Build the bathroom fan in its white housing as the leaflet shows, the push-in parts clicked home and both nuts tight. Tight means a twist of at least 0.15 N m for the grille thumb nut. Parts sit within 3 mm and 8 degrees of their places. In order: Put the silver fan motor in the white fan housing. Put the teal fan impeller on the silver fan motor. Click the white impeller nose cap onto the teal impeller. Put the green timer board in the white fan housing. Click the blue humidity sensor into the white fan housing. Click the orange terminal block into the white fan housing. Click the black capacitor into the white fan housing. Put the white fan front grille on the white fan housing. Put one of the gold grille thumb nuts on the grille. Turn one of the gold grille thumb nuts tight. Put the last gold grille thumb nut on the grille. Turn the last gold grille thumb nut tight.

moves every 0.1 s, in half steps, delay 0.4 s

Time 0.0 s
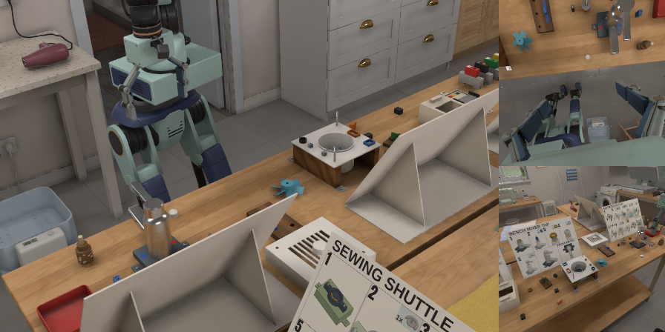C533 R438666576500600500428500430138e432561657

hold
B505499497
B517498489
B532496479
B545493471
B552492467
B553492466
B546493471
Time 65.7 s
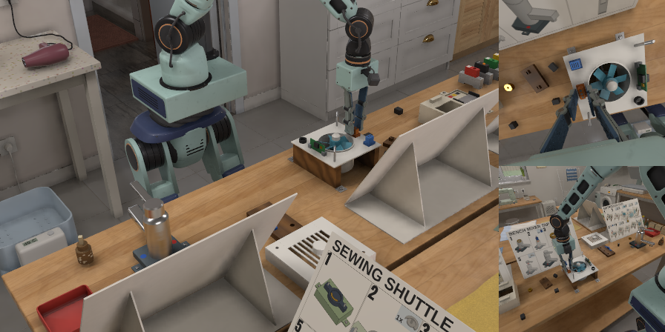C533 R561705615500600500419500442022e497577631

R433490423500510500500
R433504423502510500500
R431510423500508502500
R431512421500508502500
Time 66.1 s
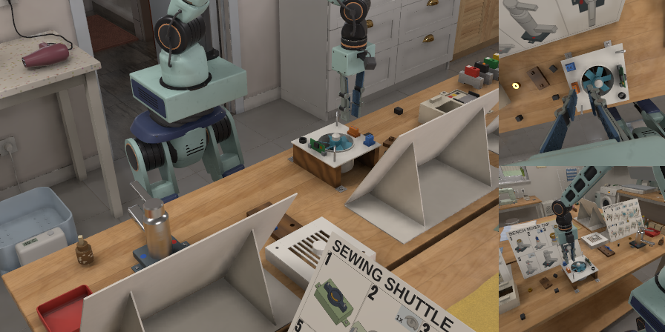C533 R556692609500600500418500442026e488571632

R431512421500508500500
R431514423498508500500
R433512425498510502500
R433512425500510502500
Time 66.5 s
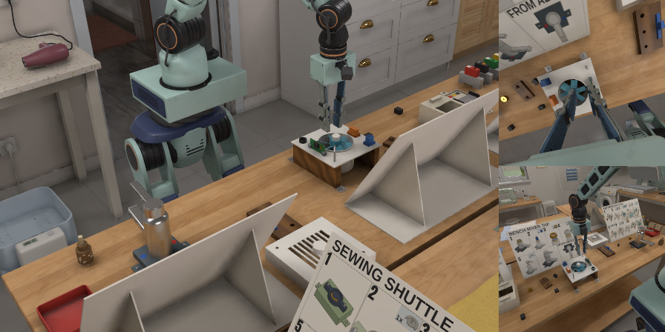C533 R541691593500600501414501448026e481568628

R431514421500508500500
R431514421498508500500
R433512425498508500500
R433512425498508500500
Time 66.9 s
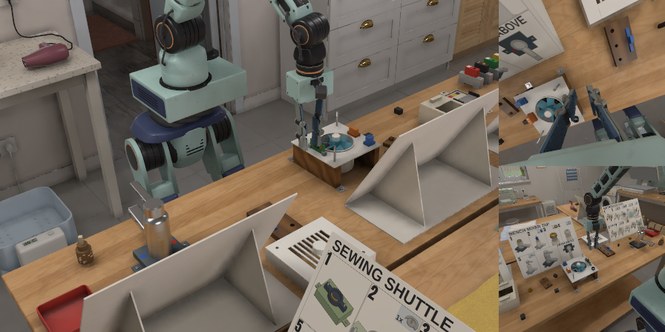C533 R526694576500600501411500454026e476569622

R431512423500510500500
R431512423500510500500
R433512425498508500500e477522456
R431512423498508502500e475524455
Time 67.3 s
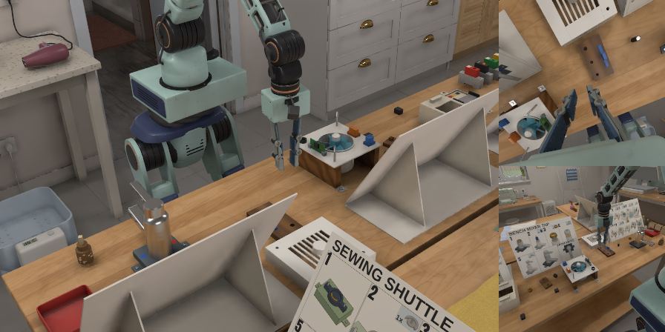C533 R511697559500600501409500460026e473571615

R433518425498508502500
R438526429498510500500
R445536438498510500500
R459546454
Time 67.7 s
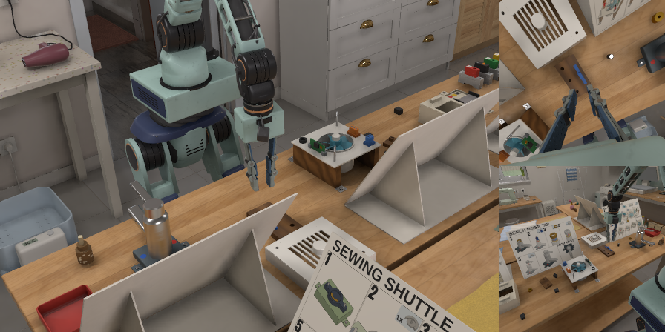C533 R496699542500600501406501466026e468575605

R475548471
R488542487
R498530496
R500514500
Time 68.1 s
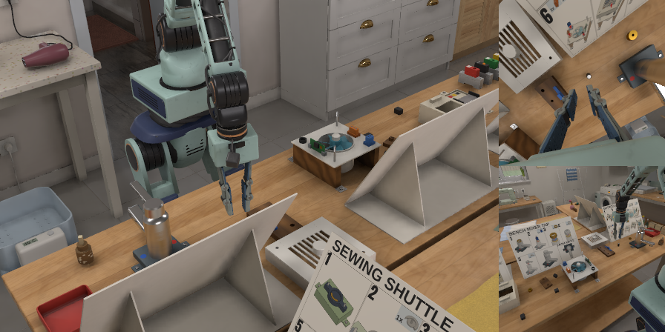C533 R483704529500600501404500472026e464582595

hold
hold
hold
R500518498
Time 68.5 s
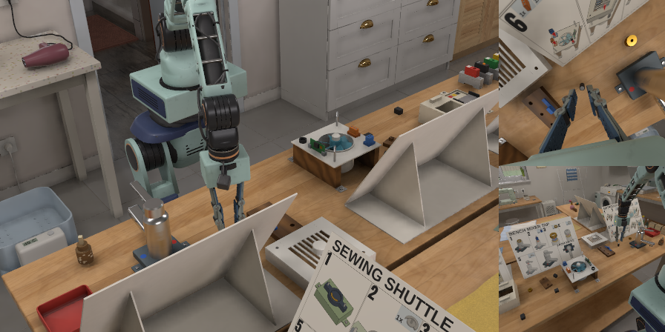C533 R478714523500600500404500473026e464588589

R498536498
R498542498
R500534500
R502518500
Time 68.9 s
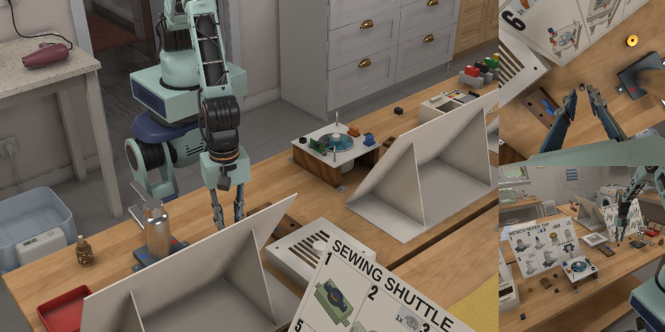C533 R478714523499600500404499473026e464588589

hold
hold
R498500500500500500474
hold
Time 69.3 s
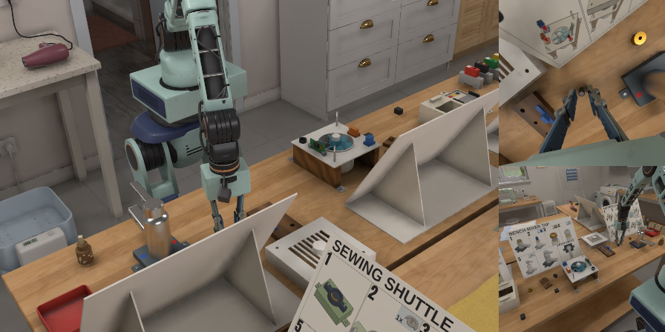C533 R478722523499600500404499473026e464592585

R500500500
hold
hold
hold
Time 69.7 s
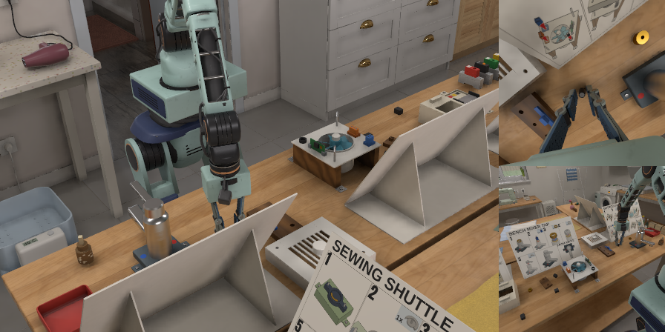C533 R478723523499600500404499473019e464592585

hold
hold
R500478500
R500454502
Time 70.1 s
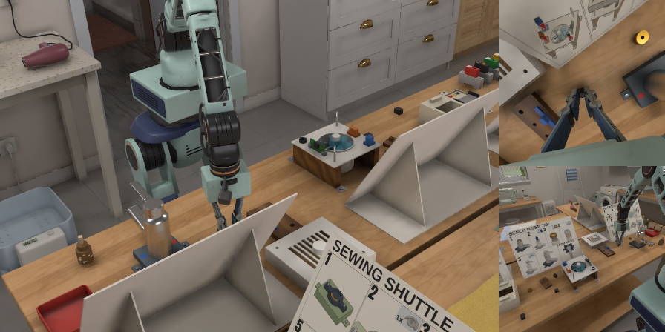C533 R478723523499600500404499473013e464592585

R505430509
R510418521
R523422542
R533436561
R543460576
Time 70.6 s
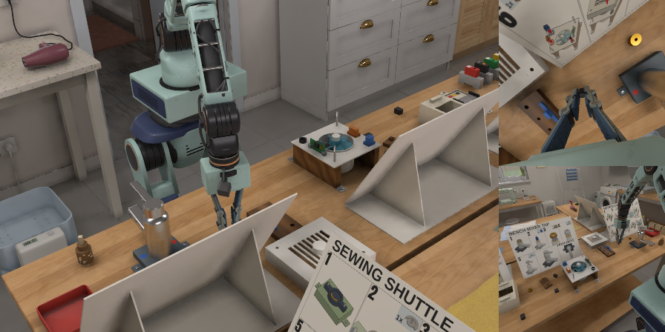C533 R478718523499600500404499473013e464589587

R548480583
R548492589
R549494591
R549496591
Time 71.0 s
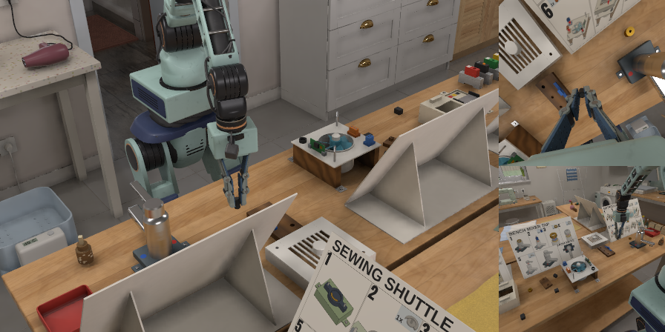C533 R484700534500600499404499473013e464578599

R550496589
R550496587
R551496591
R549496591
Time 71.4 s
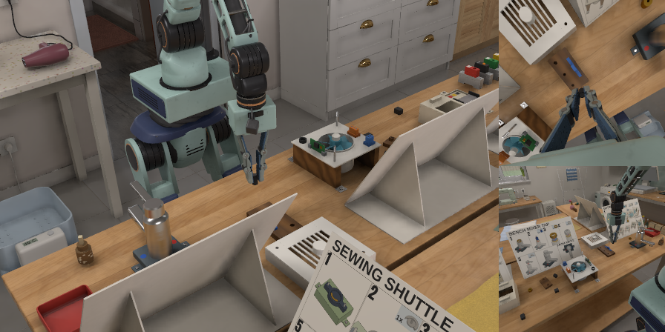C533 R495698553499600499404499473013e467571612

R548496589
R548496589
R548496589
R548498589
